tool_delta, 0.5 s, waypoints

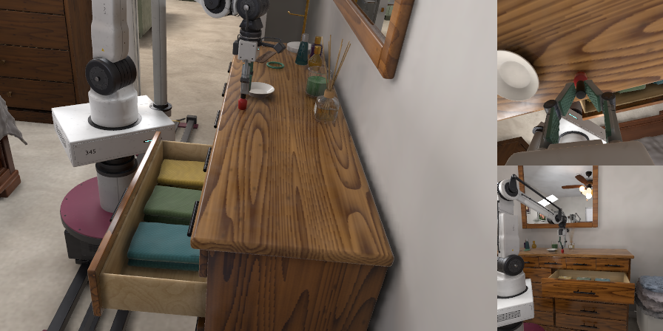R 33 498 1282, 0 100 0, -18 0 -98, 16. Camera 841, 4 52 86, 100 -8 0

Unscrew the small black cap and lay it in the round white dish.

R499500494500500500515
